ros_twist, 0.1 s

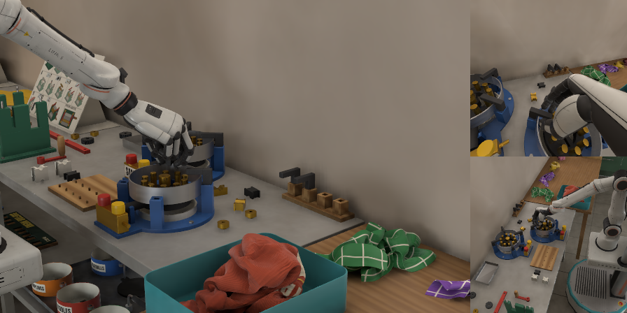R 614 -8 927, 29 22 -93, 62 -79 1, 22, tips 21 44 177, 34 87 178, 9 88 178, -14 60 81, -31 58 74. Base. Camera -455 -1437 1513, 64 70 -31, 74 -68 -1

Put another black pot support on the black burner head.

twist: {linear: {x: 0.000, y: 0.000, z: 0.000}, angular: {x: 0.00, y: 0.00, z: 0.00}}
gripper: {position: 0.027}
thumb: {thumb_x: 0.000, thumb_y: 0.000, thumb_z: 0.000}
index: {index_x: 0.000, index_y: 0.000, index_z: 0.000}
middle: {middle_x: 0.000, middle_y: 0.000, middle_z: 0.000}
ring: {ring_x: 0.001, ring_y: 0.003, ring_z: -0.019}
little: {little_x: 0.011, little_y: -0.010, little_z: 0.055}
cmd_vel: {linear: {x: 0.000, y: 0.000}, angular: {z: 0.00}}
